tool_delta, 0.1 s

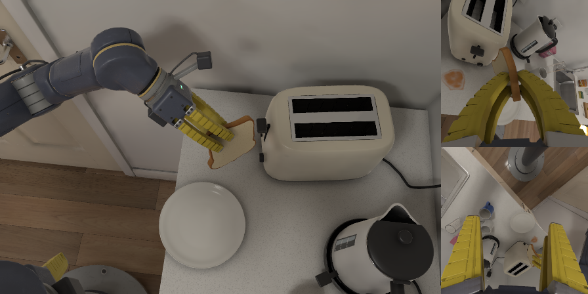R -179 558 -8, 0 100 0, -56 0 83, 110. L 2 738 304, 72 60 -35, 17 -63 -75, 8. Camera 988, -1 93 36, 100 1 0

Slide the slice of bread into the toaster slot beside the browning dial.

R500500500 L545526495509503516501
